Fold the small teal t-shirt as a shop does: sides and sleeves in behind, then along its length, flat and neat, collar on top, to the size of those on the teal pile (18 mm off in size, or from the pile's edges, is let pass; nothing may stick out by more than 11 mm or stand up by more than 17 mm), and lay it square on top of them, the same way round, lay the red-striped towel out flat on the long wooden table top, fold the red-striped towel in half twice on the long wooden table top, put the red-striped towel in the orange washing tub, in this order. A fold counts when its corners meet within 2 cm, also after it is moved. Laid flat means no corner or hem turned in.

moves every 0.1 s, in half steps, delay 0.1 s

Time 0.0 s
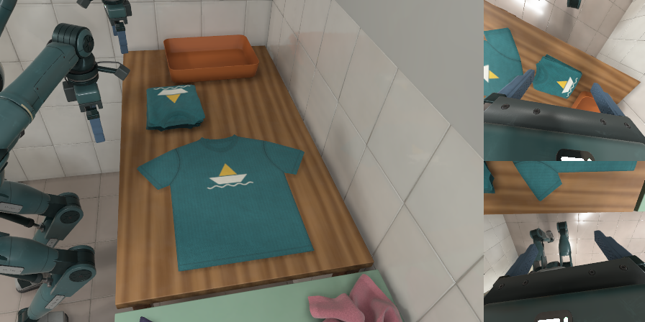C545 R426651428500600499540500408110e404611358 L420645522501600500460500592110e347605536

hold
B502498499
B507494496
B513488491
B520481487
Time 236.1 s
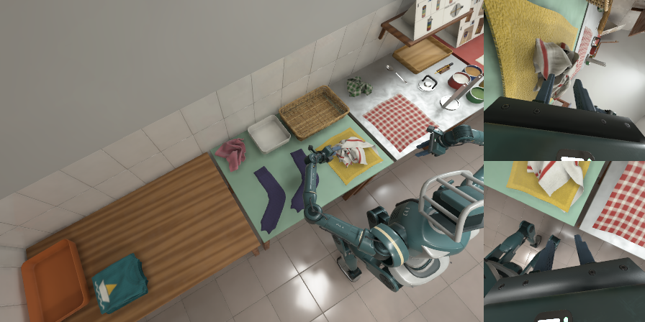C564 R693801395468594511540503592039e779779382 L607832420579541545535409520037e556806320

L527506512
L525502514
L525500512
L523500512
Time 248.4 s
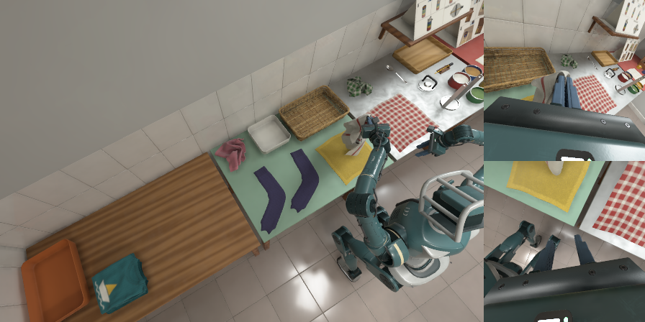C564 R693801395468594511540503592039e780779382 L630762425512539591599489492003e585732310

L504468496505510514500
L502480498503506508500
hold
hold
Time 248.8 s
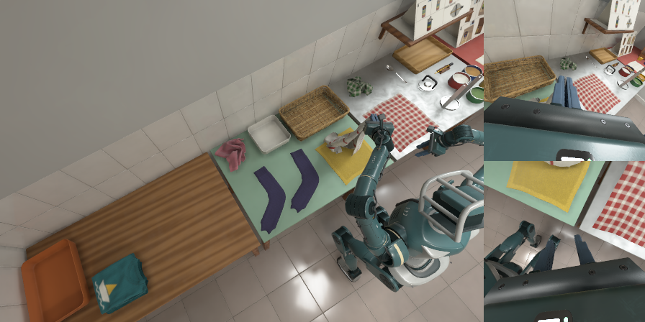C564 R693801395468594511540503592039e780779382 L631755424514537592599499485003e584732309

hold
hold
hold
hold
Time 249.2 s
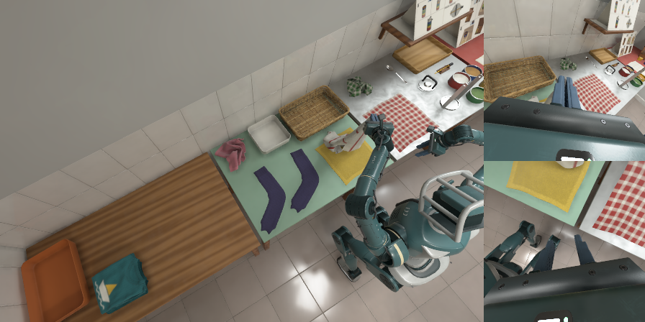C564 R693801395468594511540503592039e780779382 L631755424514537592599499485003e584732309

hold
hold
hold
hold
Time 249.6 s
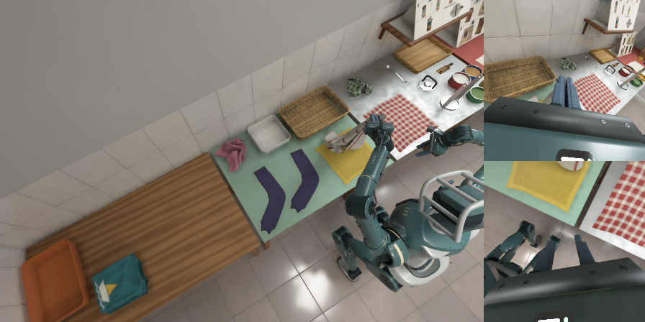C564 R693801395468594511540503592039e780779382 L631755424514537592599499485003e584732309

hold
hold
hold
hold
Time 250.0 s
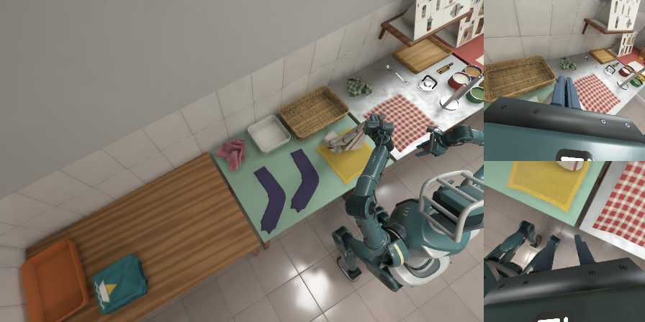C564 R693801395468594511540503592039e780779382 L631755424514537592599499485003e584732309

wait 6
L500498500
R500496500 L500494500e504492498
R500488500e500488500 L500488500e504484496
R500478500e500478500 L500478500e504476498
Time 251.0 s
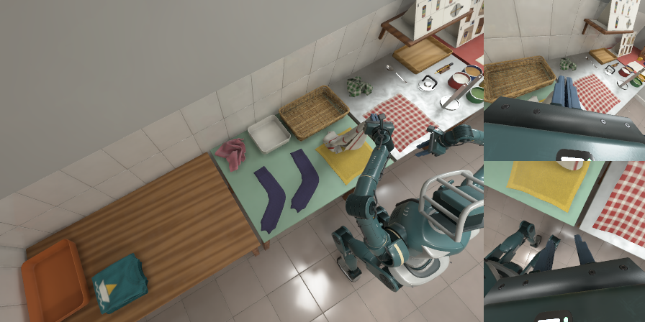C564 R693800395468594511540503592039e780779382 L631755424514537592599499485003e585731309

R500468500e500468500 L500470500e500468500
R500458500e500460500 L500458500e500460500
R500450500e498454502 L500450500e498458500
R500450500e498454502 L500450500e498458500
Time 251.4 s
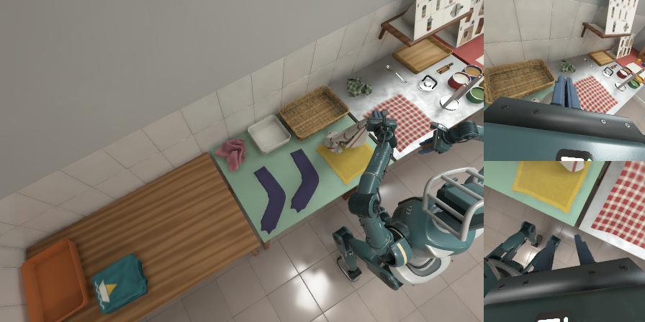C564 R693792395468594511540503592039e779773382 L631747424514537592599499485003e585725309

R500452500e498456502 L500452500e498458500
R500456500e500458500 L500454500e500458500
R500458500e500458500 L500456500e500458500
R500456500e500458500 L500456500e500458500
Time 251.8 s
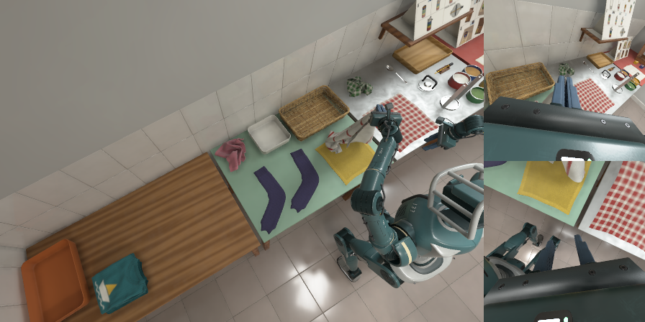C564 R693782395468594511540503592039e779763383 L631737424514537592599499485003e585716309

R500458500e500458500 L500458500e500458500
R500458500e500458500 L500458500e500458500
R500460500e500458500 L500460500e500458500
R500458500e500458500 L500458500e500458500
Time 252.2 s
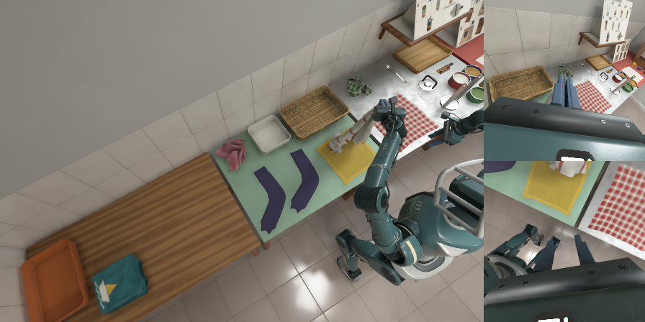C564 R693773395468594511540503592039e779754383 L631728424514537592599499485003e585707309

R500460500e500458498 L500458500e500456500
R500458500e500456500 L500456500e500456500
R500458500e500458500 L500458500e500456500
R500456500e500456500 L500456500e500456500
